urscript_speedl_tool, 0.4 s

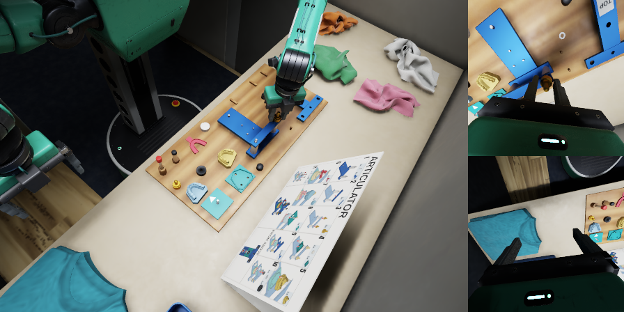R -313 526 211, 0 100 0, 63 0 78, 110. L 188 703 548, 0 100 1, 98 -1 20, 31. Base. Camera 1612, 6 87 49, 100 -7 0

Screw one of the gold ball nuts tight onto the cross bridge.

speedl(in_tool([0.000, 0.000, 0.000, 0.00, 0.00, 0.00]), a=5) # right
rq_move(0) # right
speedl(in_tool([0.000, -0.002, -0.001, 0.01, 0.00, -1.97]), a=5) # left
rq_move(182) # left
set_base([0.000, 0.000, 0.000])
